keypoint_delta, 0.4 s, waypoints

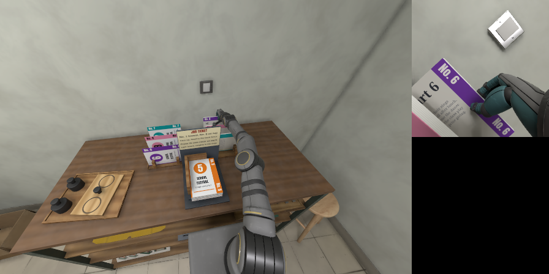R 87 550 814, -9 85 52, -14 -53 84, 5, tips 13 28 104, 18 47 105, 3 46 106. Base. Camera 695, 0 67 74, 100 0 0

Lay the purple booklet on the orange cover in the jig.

R500487496499493514501497504t506541475i497473485m501487492 B500500500
